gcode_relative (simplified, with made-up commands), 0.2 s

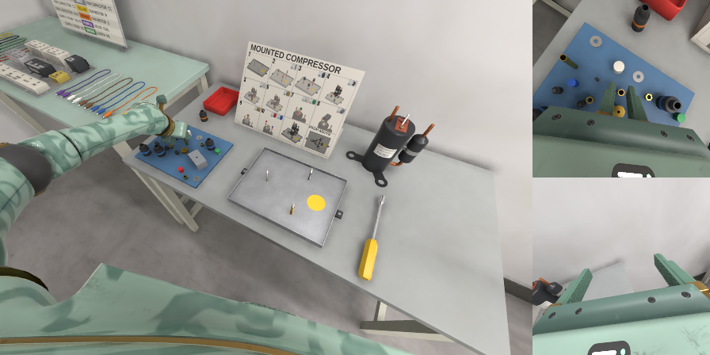R 420 -570 291, 88 -40 -28, -43 -90 -6, 110. L 616 450 53, 53 5 -85, 8 -100 0, 20. Base. Head 14 55. Camera 136 17 604, 55 14 -82, 24 -97 0

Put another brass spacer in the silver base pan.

T2 G91 G1 X-0.4 Y0.0 Z-7.6
